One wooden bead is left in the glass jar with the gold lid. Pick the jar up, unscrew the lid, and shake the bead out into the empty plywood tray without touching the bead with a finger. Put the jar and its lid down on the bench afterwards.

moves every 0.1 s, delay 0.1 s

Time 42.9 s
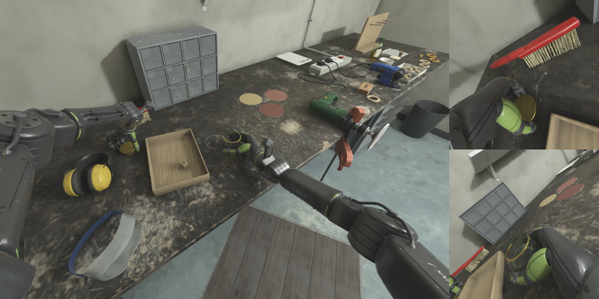C545 R502628390407522531531498595073t516502624i522591625m504590625r487592622l473592608e575597289 L402636394500600500589500455065t515494624i521415625m504414625r487418621l472416609e408556313

Rt499487498i500513499l500509496 L500501497i500487499m500486500l500490498
Rt499494499 Lt500501500i500495499m500489500l500496499
Ri499499500l499502499 Li500501500m500492500
Rt500501501 Lt500497501i500504501
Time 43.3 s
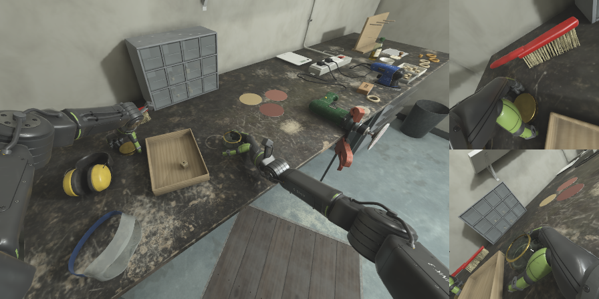C545 R502628390407522530531498595096t515487623i522606624m504605625r487605622l473603603e575597289 L402636394500600500589501455087t515503624i521402624m504400624r487406621l473405607e408556313

Ri500499500 Lm500497501
Lm500499501
R507495496 L499493498m500505501
R518489493 L499480498
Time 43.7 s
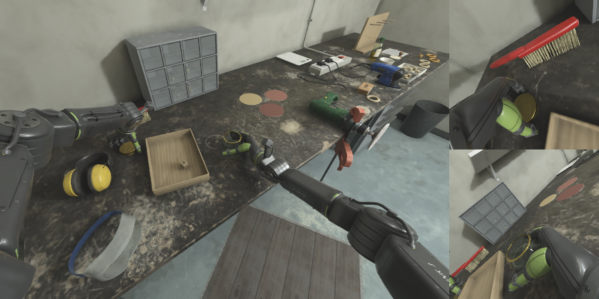C545 R502628390407522530531498595096t515488623i521605624m504605625r487605622l472604603e575597289 L402636394500600500589500455084t516501624i521406625m504398625r487406621l472404607e408556313

R528480489 L501464499m500505500
R534471486 L502453498t500499500i500501500m500499500
R534464486500500500500 L501451498t500494500i500503500m500501500
R530460488 L501454498t500498500i500501500e497477496
